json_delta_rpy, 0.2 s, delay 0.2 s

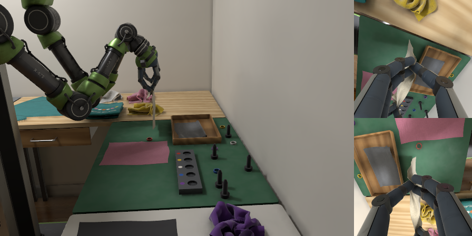R 530 100 216, 10 0 -100, -99 3 -10, 0, tips 0 -6 146, 12 6 147, -12 4 147. L 530 249 221, 10 0 -100, 96 27 9, 0, tips 0 5 146, 12 -5 147, -12 -5 148. Base. Camera 589 -1149 509, 4 94 -33, 100 -5 -2

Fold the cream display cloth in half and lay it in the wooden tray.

{"right": {"position": {"x": -3.2, "y": -3.6, "z": -8.1}, "rotation": {"roll": 0.1, "pitch": 0.5, "yaw": 2.0}}, "left": {"position": {"x": -6.5, "y": -3.2, "z": -7.7}, "rotation": {"roll": 0.0, "pitch": 0.6, "yaw": 0.0}}}
